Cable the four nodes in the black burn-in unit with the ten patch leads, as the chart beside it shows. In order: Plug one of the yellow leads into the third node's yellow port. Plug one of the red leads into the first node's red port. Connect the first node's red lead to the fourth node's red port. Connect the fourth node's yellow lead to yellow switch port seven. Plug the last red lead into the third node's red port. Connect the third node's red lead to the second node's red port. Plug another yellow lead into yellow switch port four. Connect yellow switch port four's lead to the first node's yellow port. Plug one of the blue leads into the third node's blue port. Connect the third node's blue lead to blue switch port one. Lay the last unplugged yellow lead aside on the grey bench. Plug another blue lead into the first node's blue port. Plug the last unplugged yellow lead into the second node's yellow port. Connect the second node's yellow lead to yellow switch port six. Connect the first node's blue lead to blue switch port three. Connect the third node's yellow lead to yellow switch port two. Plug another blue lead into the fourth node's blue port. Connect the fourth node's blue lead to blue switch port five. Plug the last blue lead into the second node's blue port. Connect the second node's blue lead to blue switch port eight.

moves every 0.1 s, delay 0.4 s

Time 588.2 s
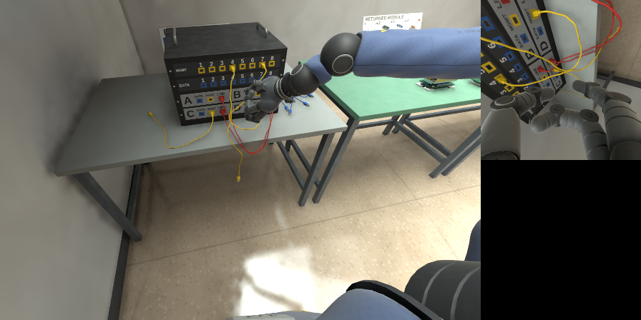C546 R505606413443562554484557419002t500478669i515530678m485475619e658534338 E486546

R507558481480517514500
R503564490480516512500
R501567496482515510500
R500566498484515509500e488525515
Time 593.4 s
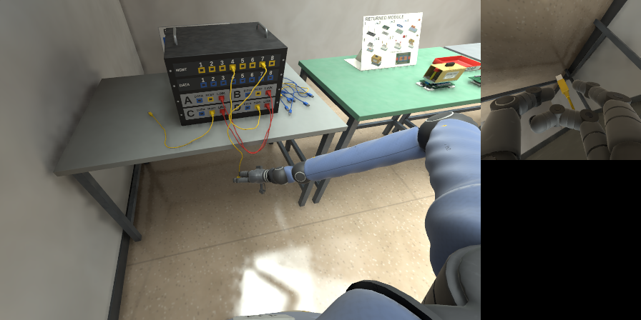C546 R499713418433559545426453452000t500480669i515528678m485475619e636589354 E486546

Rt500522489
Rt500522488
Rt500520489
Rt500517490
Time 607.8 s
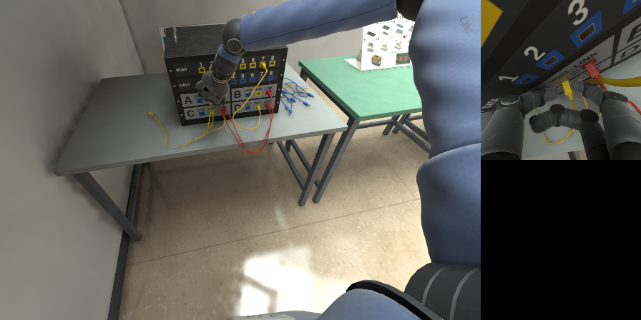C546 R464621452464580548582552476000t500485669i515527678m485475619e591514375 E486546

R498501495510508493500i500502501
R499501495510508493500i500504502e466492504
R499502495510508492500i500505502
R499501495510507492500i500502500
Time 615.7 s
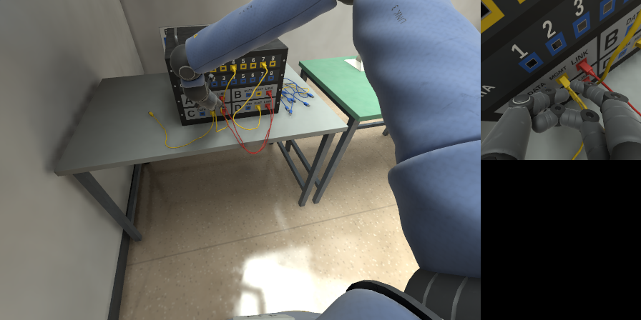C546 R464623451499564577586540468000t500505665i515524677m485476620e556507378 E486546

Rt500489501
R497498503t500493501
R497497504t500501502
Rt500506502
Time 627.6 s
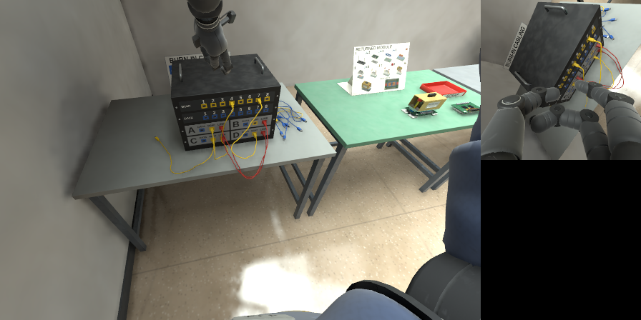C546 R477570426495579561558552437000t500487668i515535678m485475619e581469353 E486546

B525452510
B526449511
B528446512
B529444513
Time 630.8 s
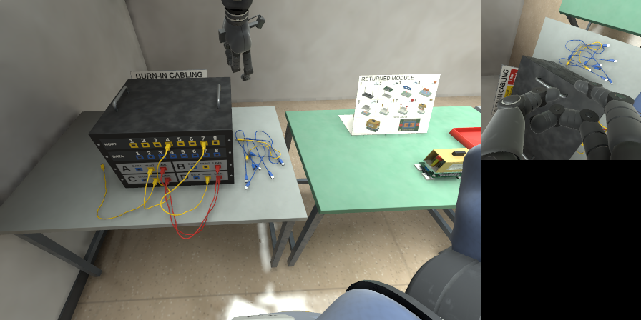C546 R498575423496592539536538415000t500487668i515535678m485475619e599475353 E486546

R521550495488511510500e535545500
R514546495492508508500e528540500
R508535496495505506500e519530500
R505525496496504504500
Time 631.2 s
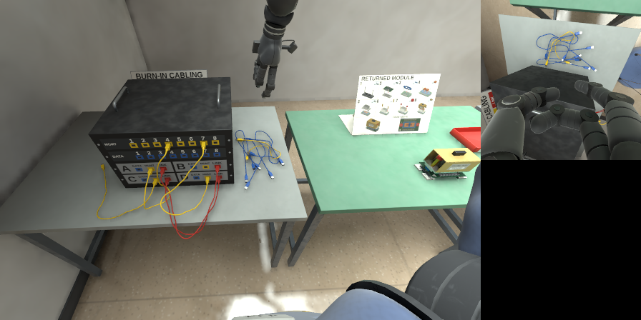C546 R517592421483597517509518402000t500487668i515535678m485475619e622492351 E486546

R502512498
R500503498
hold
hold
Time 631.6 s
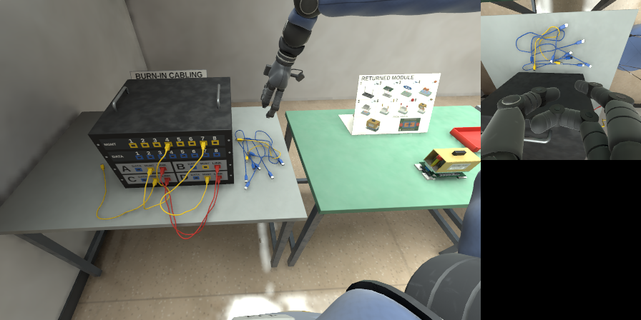C546 R523610419474596508497507400000t500487668i515535678m485475619e633508351 E486546

Rt500491501i500490500
Rt500486501i500488500
Rt500487501i500488500
Ri500493500
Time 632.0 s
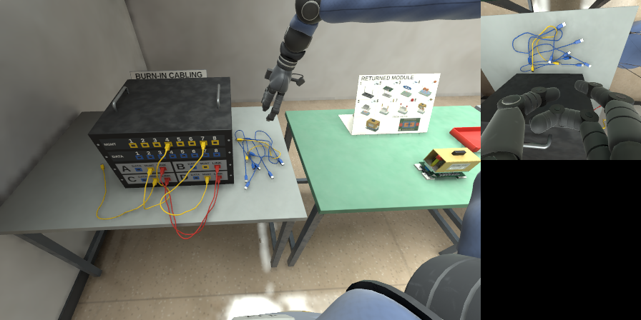C546 R523612419474596507495506400000t500487668i515535678m485475619e634510352 E486546

hold
hold
hold
hold
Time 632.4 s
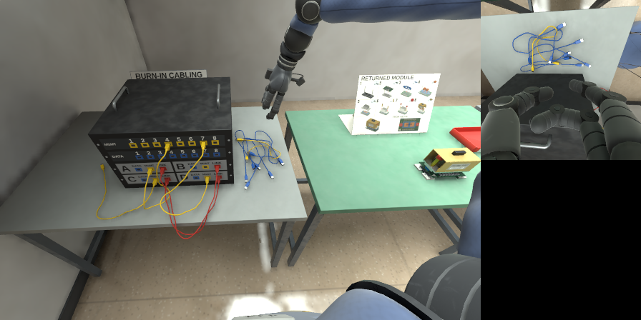C546 R523612419474596507495506400003t500474670i515523678m485475619e634510351 E486546

hold
R499499499502496501500
R499500499504492502500
R499504502507486503500
R498510505510481504500
R497515507511477505500e513515495
R496517509512475505500
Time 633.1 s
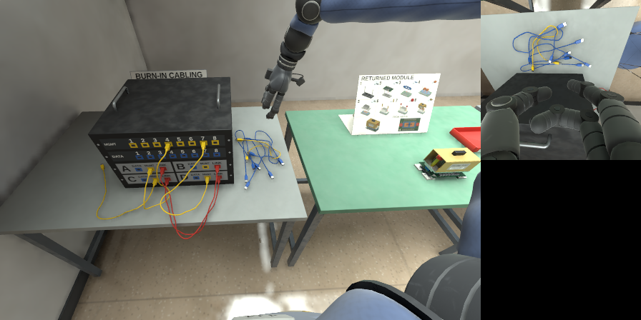C546 R523612419473596507497507400003t500472670i515521678m485475619e635510351 E486546

R495517510514473505500
R496517509515474505500
R497518509516475504500
R497518509517475504500e509516497
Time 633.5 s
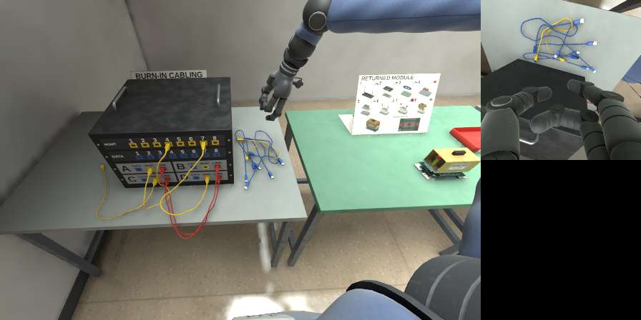C546 R522616421465593511523519405003t500472670i515521678m485475619e639515349 E486546

R495517510518476503500
R495518509519476503500
R496519509519476502500
R497518510520477502500e508522498
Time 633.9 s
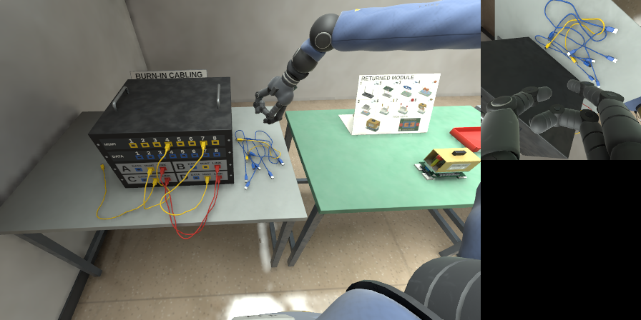C546 R521625426455588514555540426003t500472670i515521678m485475619e644522348 E486546

R496518510521478502500e509528498
R496519509521479501500e507525499
R496522507522479500500e503521501
R497527505522479500500
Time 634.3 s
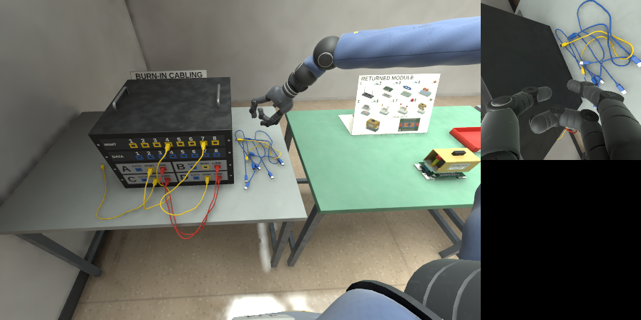C546 R519633431446582518573557463003t500472670i515521678m485475619e646527348 E486546

R498536503522479499500
R500543501522480497500
R499548499523480496500
R500549498522481496500e492524509
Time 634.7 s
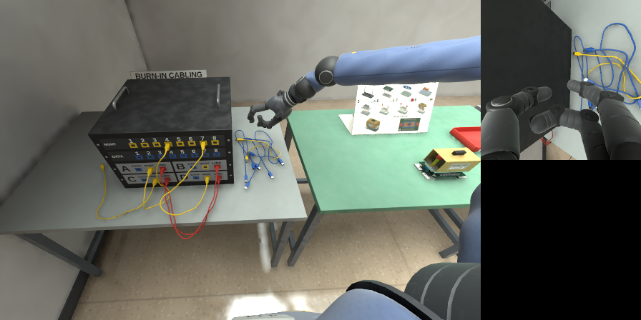C546 R517641435438575523578562506003t500472670i515521678m485475619e647536348 E486546

R500549498519483496500e489523511
R499546498516487496500e487522512
R499539498511491497500e488519511
R500527498507495498500
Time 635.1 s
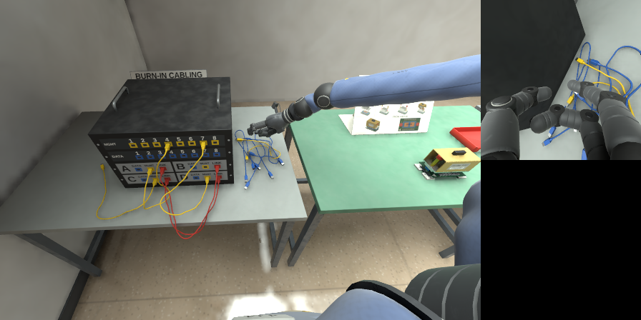C546 R516659436433570526572551548003t500472670i515521678m485475619e646544350 E486546

R500512499
hold
hold
hold
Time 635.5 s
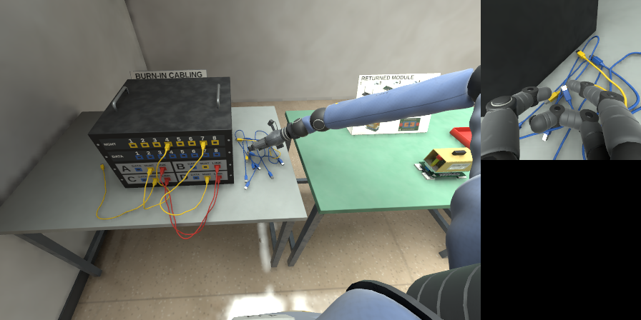C546 R516679436431567528562533571003t500472670i515521678m485475619e642552355 E486546

hold
hold
hold
R500499499
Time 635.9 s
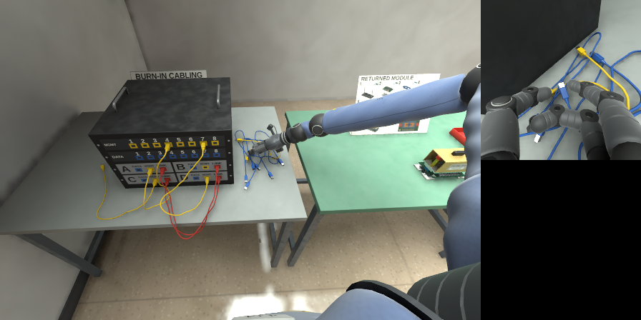C546 R517683436431567529561531573003t500472670i515521678m485475619e641555356 E486546

hold
hold
hold
Rt500511498
hold
Rt500509499
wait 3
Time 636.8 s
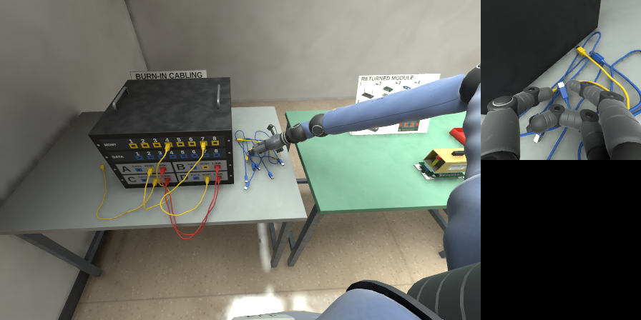C546 R517683436431567529561531573000t500477669i515521678m485475619e641555355 E486546

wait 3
R501503497
R503509494501500499500
R503513495
R501513497
R499510499
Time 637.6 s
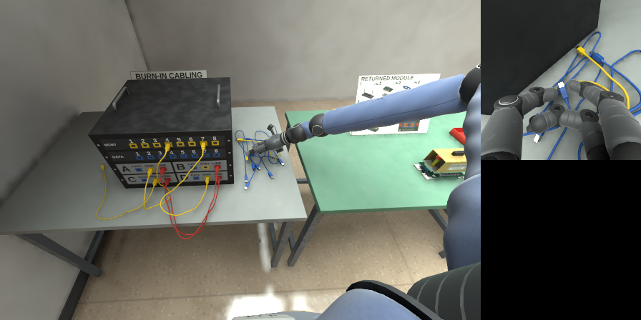C546 R517683436431567529561531573000t500483668i515521678m485475619e641555355 E486546

R499507499
R499503499
hold
hold
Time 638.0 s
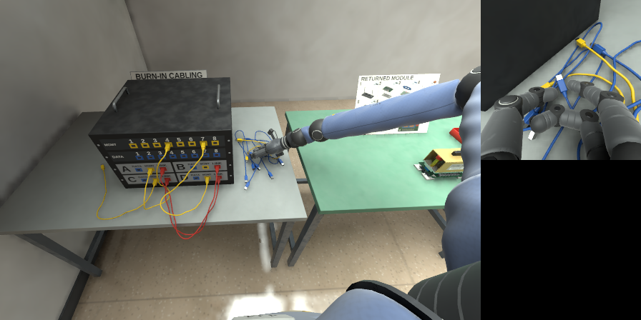C546 R518689435432567529561530573000t500483668i515521678m485475619e640557356 E486546

hold
R500500499
R500502499
hold
hold
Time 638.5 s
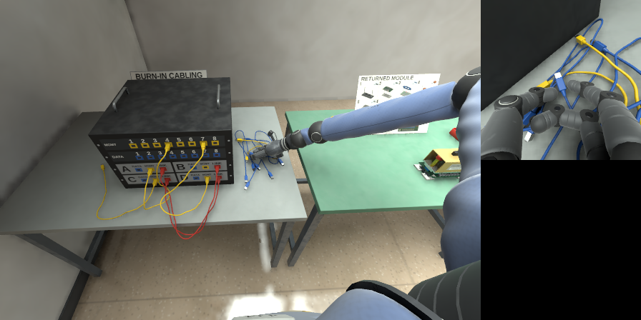C546 R518691435432567529561530573000t500483668i515521678m485475619e640559356 E486546

hold
R499500498
R499502498
R499501499
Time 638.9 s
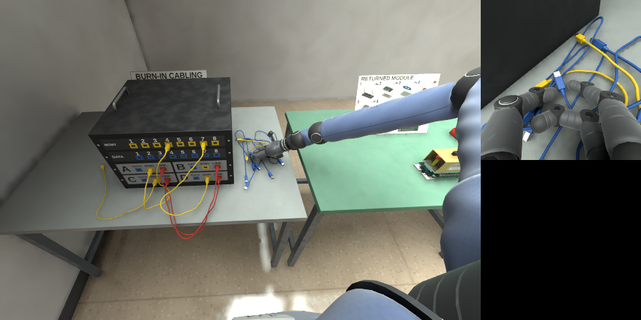C546 R518692435432567529561530573000t500483668i515521678m485475619e640559356 E486546

hold
Ri500501501
hold
Ri500502502
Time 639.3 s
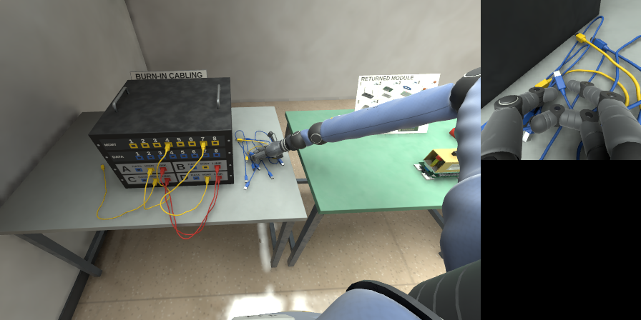C546 R518692435432567529561530573000t500483668i515520678m485475619e639560357 E486546

R499498498i500503502
R499497498i500504502
R499497499i500505501
hold
Ri500502499
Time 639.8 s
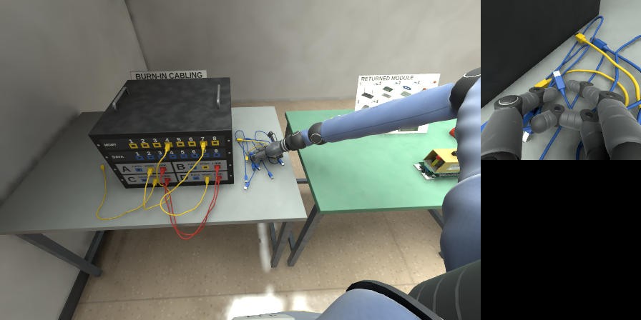C546 R518692435432567529561530573000t500483668i515520678m485475619e639560357 E486546

Ri500500498
Rt500512499i500502498
Rt500516498i500482494
Rt500514498i500482493
Rt500510497i500482492
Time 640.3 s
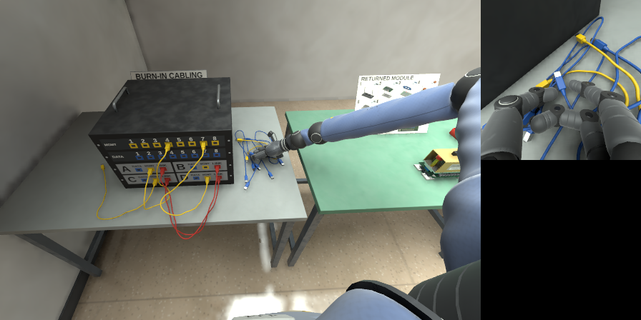C546 R518691435432567529561530573000t500483668i515523679m485475619e640560356 E486546

Rt500516491i500482492
Rt500519490
Rt500521489
Rt500522488
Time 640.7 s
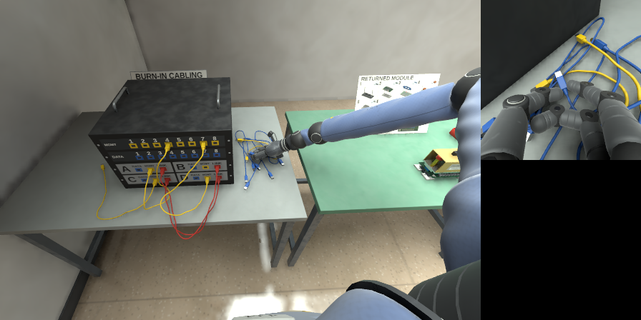C546 R518692435432567529561530573000t500492670i515519676m485475619e640559356 E486546

hold
Rt500517490
hold
hold
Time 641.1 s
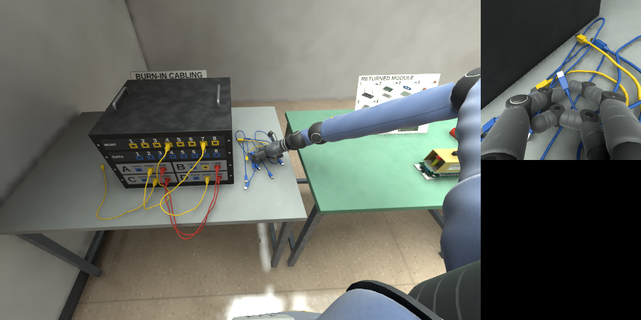C546 R518691435432567529561530573000t500497669i515522677m485475619e640559356 E486546

Rt500500499i500484496
Rt500481506i500498502
Rt500487502i500496503
Rt500489500
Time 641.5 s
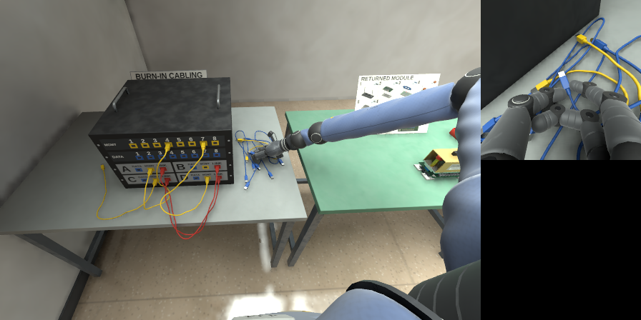C546 R518691435432567529561530573000t500498670i515524677m485476619e640559356 E486546

Rt500491499i500500501
Rt500496499i500502498
Rt500500501i500506497
Ri500503498
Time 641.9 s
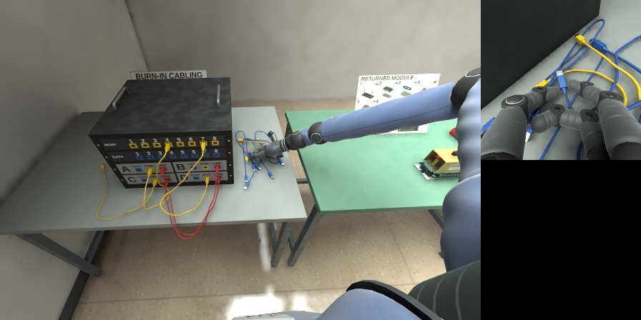C546 R518692435432567529561530573000t500485673i515521679m485475619e640559356 E486546

Rt500503500i500501500
Rt500503498
Rt500504497
Rt500504497i500499500
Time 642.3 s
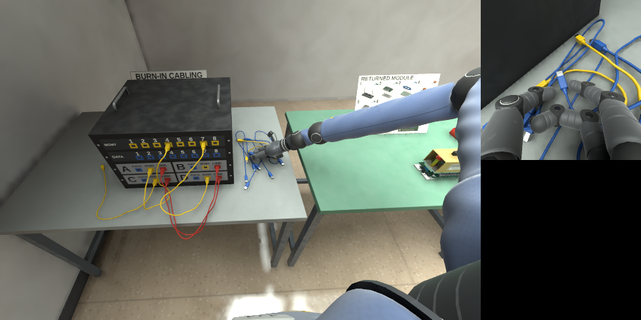C546 R518691435432567529561530573000t500481672i515523677m485475619e640559356 E486546

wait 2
R498498500t500501499
R496498500
R496499500
hold
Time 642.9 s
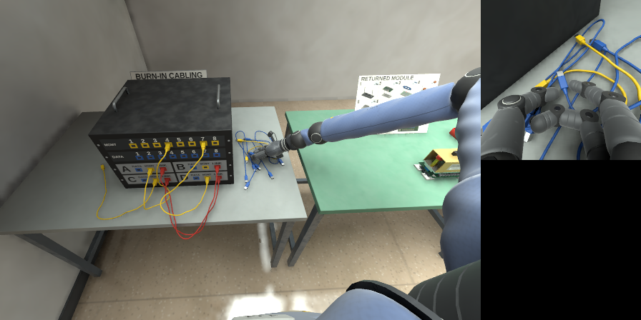C546 R518692435432567529561530573000t500486669i515523678m485475619e640559356 E486546

hold
hold
Rt500513498i500483495
Ri500482493
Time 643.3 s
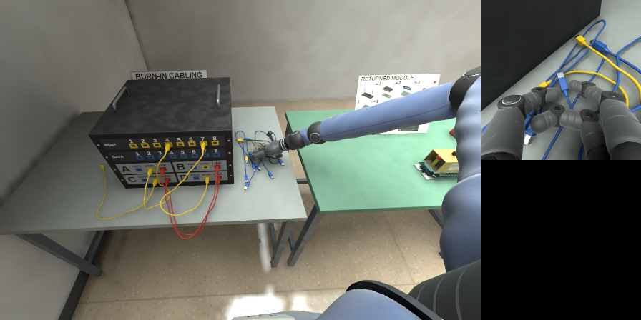C546 R517692435432567529561530573000t500487668i515523678m485475619e639560357 E486546

Ri500482492
Rt500516491i500482492
Rt500519490
Rt500521488
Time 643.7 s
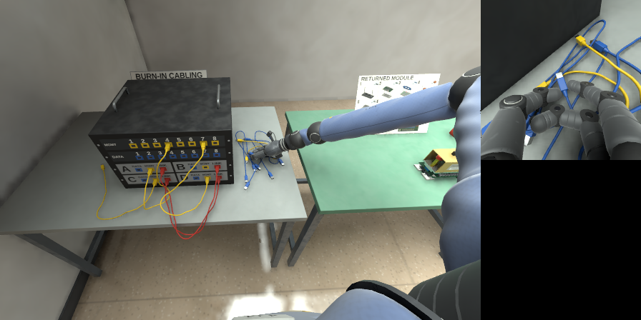C546 R517692435432567529561530573000t500492668i515519677m485475619e639560357 E486546

Rt500521488
Rt500520488
Rt500518489
hold
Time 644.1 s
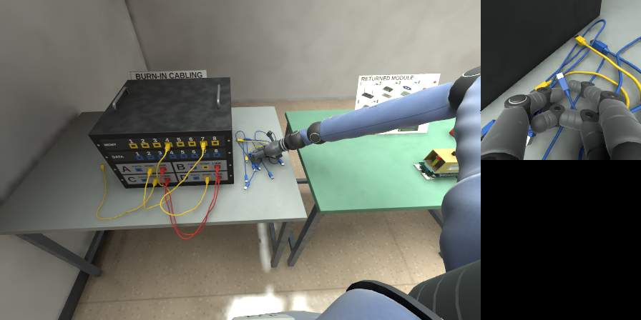C546 R517692435432567529561530573000t500496669i515522677m485475619e639560357 E486546

hold
R499488499
R499477499
R499465499500501500500e509483495
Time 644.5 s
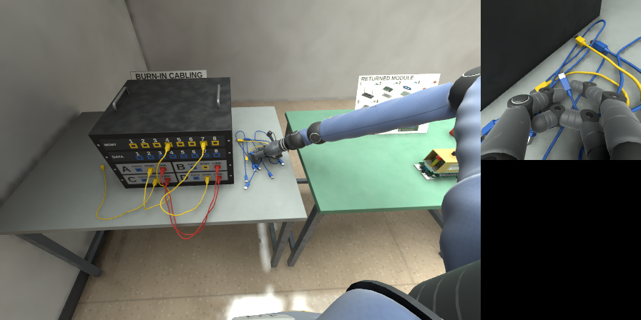C546 R517692435432567529561530573000t500498669i515524677m485475619e639560357 E486546

R500460499500502501500
R500458499500502502500
R500458499500504502500
R499458499500506502500e513485488
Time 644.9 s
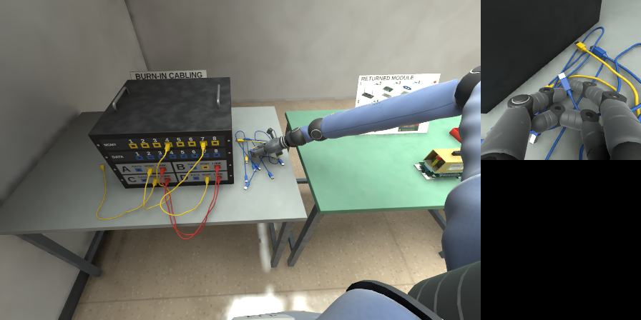C546 R517686435432567529561530573000t500499669i515524678m485475619e640557356 E486546

R498457498500507503500
R499458498500507502500e518497483
R499458498500508502500e516502484
R499457499500509502500e515496485
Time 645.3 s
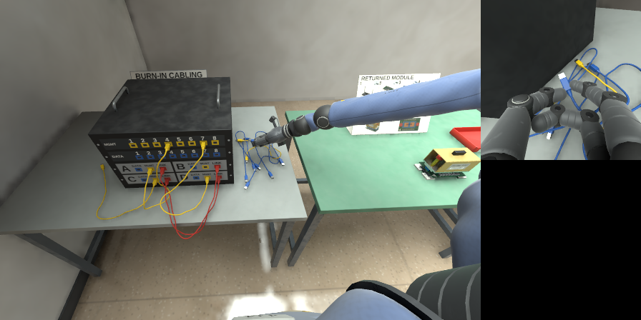C546 R517668435432565533564532570000t500499669i515525678m485475619e646550351 E486546

R499457499500509502500e510491489
R499458501501510502500e506489492
R499459505501512501500
R500459510501515501500
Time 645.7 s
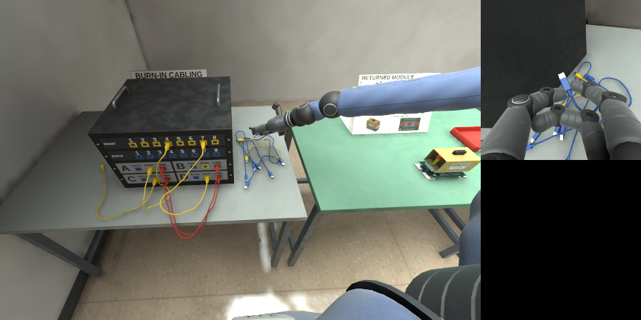C546 R517650435434563541571534562000t500499669i515525678m485476619e653546344 E486546

R500461513501516500500
R500461515502517500500
R500462514502517501500e490482507
R501461515503517501500
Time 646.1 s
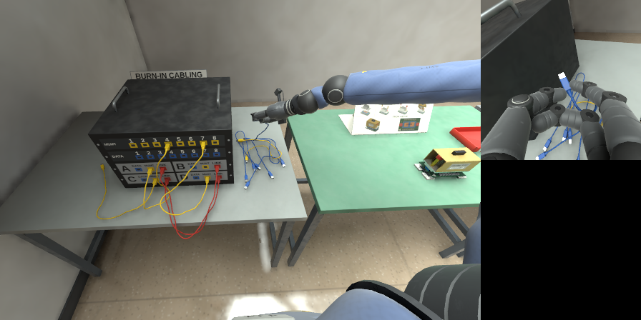C546 R517635437439562550578535552000t500499669i515525678m485476619e656541340 E486546

R500461514505516501500
R500462514506516502500
R500463515506517502500
R501462516506517503500e481481513
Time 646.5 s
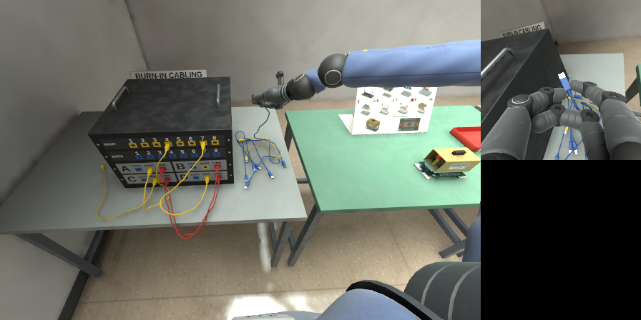C546 R518617445454559566589536530000t500499669i515525678m485476619e654535342 E486546

R500462515507516503500
R500462515509516504500
R500464514509515504500
R500470512508513504500
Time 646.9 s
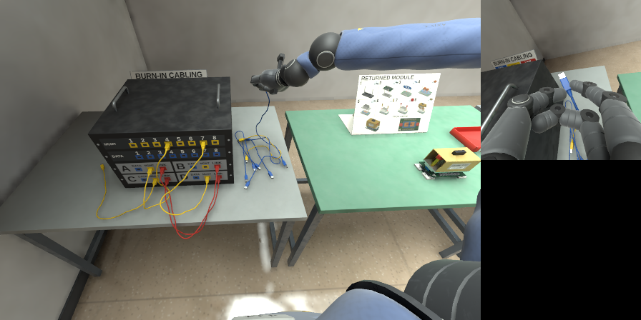C546 R519601452469552579592537511000t500499669i515525678m485476619e648528346 E486546

R499478508507511503500e480491513
R498489503504507501500e485492509
Re493498505
R499499499
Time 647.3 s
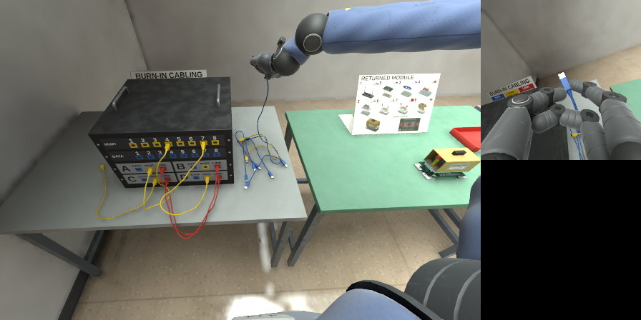C546 R521586459484541590590543496000t500499669i515525678m485476619e640521351 E486546

hold
hold
hold
hold
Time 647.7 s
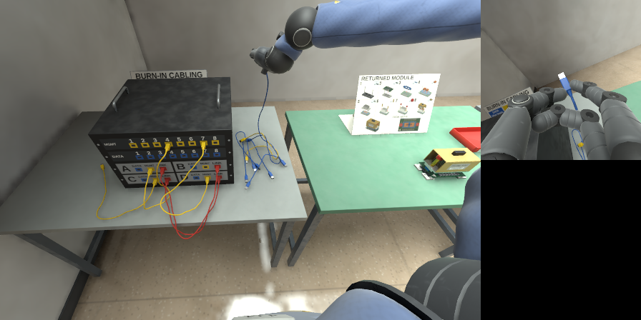C546 R521583461491537593589545491000t500499669i515525678m485476619e635518354 E486546

hold
hold
hold
hold
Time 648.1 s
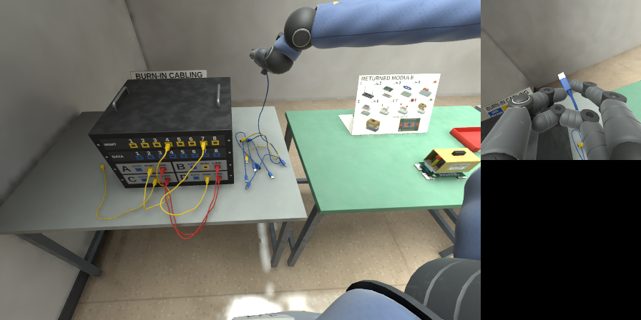C546 R521583461491537593589545491000t500499669i515525678m485476619e634518355 E486546

R499498498
hold
hold
hold
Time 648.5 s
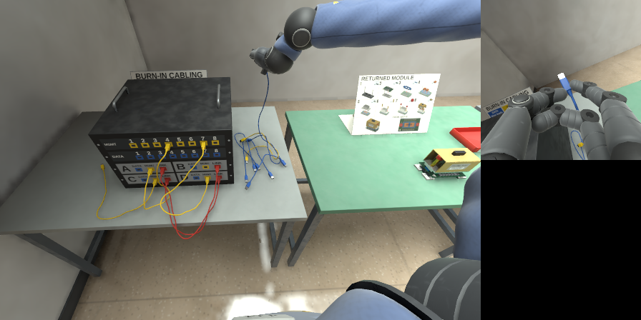C546 R521583461491537593589545491000t500499669i515525678m485476619e634518355 E486546

hold
hold
hold
hold
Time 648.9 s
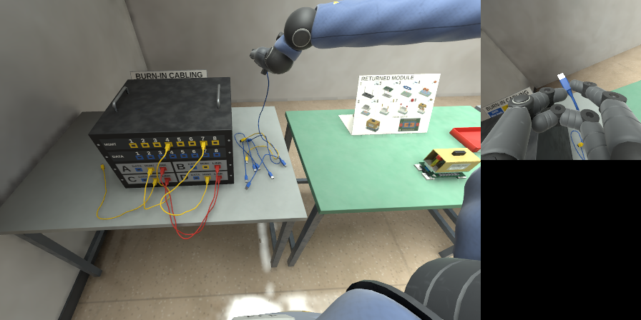C546 R521583461491537593589545491000t500500668i515525678m485476620e634518355 E486546

hold
hold
hold
hold
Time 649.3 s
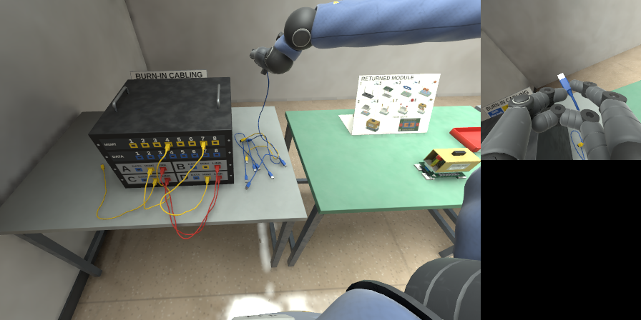C546 R521583461491537593589545491000t500500668i515525678m485476620e634518355 E486546

hold
hold
hold
hold
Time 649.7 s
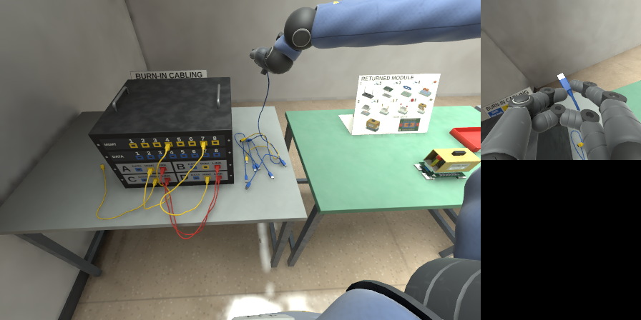C546 R521583461491537593589545491000t500500668i515525678m485476620e634518355 E486546

hold
hold
hold
hold
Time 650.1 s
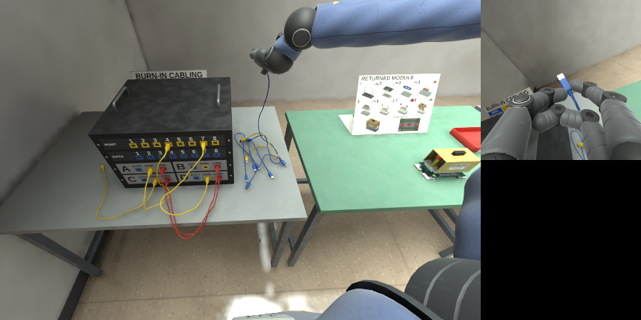C546 R521583461491537593589545491000t500500668i515525678m485476620e634518355 E486546

hold
hold
R498490504501500500500
R496481510
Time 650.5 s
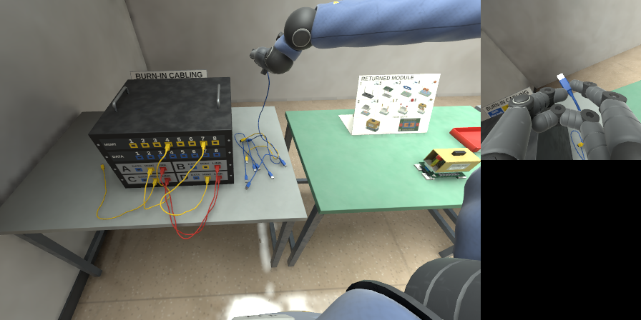C546 R521583461491537593589545491000t500500668i515525678m485476620e634518355 E486546

R495473515502501500500
R494469516502501500500
R494466515502500500500e495490500
R494465513503500501500e496490499
